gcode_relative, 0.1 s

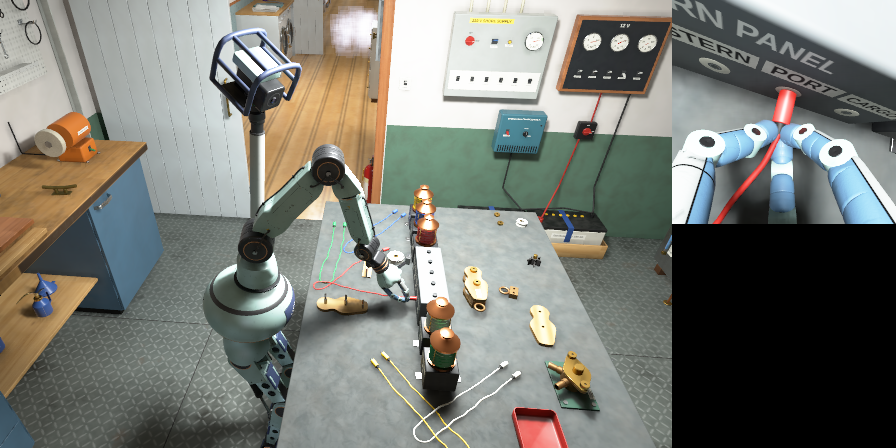R 509 15 46, 60 -11 -79, -17 -99 1, 0, tips 0 -14 146, 4 2 149, -5 1 149. Base. Camera 352 -1206 1196, -7 82 -57, 100 9 1

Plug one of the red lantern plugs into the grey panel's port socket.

G91 G1 X-2.6 Y0.2 Z-0.2 A0.0 B0.0 C0.0 S17.7
